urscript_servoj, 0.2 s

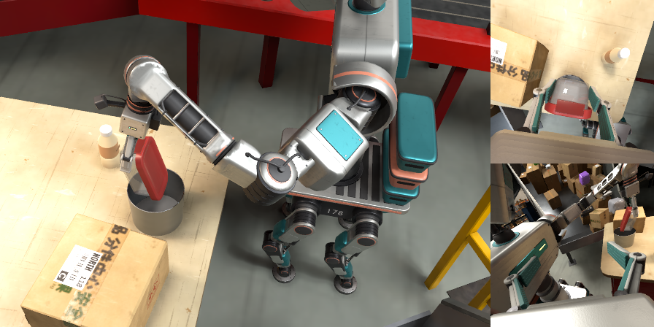R joints 67 21 -17 113 -90 106 -49, 389 -55 1213, -40 88 -25, 92 39 -11, 144. L joints 108 63 -74 86 -141 132 -27, 605 504 1057, 19 1 -98, -1 -100 -1, 76. Torso joints 218. Camera 270 1366 2142, 4 -63 -77, -98 -16 8
servoj([1.1765, 0.3691, -0.2999, 1.9658, -1.5752, 1.8579, -0.8500]) # right
rq_move(0) # right
servoj([1.8797, 1.1042, -1.2928, 1.5089, -2.4538, 2.3123, -0.4661]) # left
rq_move(121) # left
set_torso([0.218])

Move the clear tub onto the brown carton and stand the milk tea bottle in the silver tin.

servoj([1.1782, 0.3691, -0.2999, 1.9655, -1.5753, 1.8584, -0.8494]) # right
servoj([2.0627, 1.0214, -1.5051, 1.3551, -2.5039, 2.4284, -0.7262]) # left
rq_move(138) # left
